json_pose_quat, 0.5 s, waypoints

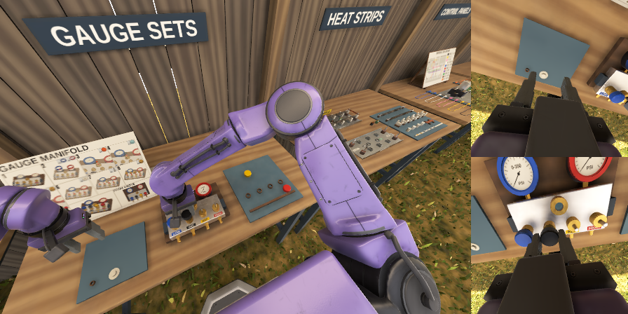R 418 32 105, 0 0 -100, 3 -100 0, 34. L 427 305 143, 0 0 -100, 19 -98 0, 50. Base. Camera 124 -32 644, 64 -28 -72, -40 -92 0
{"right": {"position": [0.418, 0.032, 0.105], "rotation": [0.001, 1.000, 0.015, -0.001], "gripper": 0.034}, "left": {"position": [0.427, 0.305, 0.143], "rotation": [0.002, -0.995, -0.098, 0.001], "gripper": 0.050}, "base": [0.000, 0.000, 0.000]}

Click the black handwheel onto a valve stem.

{"right": {"position": [0.419, 0.032, 0.100], "rotation": [0.000, 1.000, 0.015, 0.000], "gripper": 0.000}}
